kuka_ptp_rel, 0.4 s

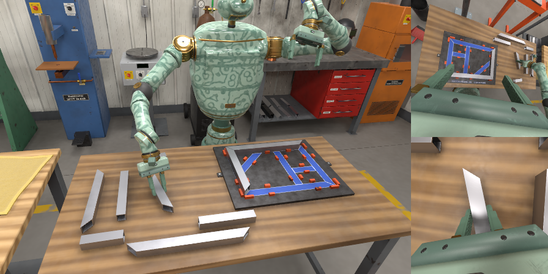R joints 54 45 -55 60 86 -62 5, 616 -399 29, 44 14 -89, 31 -95 0, 32. L joints 105 58 -55 126 -123 119 28, 407 209 456, 51 -26 -82, -10 -97 24, 110. Torso joints 388. Base. Camera 1352 -378 739, -83 17 -54, 18 98 3

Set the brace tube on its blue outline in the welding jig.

R: PTP_REL {A1 2.29, A2 3.45, A3 0.40, A4 6.65, A5 1.63, A6 -5.75, A7 6.10}
R: GRIP(0.9)
L: PTP_REL {A1 0.01, A2 0.06, A3 0.06, A4 0.09, A5 0.05, A6 0.01, A7 0.03}
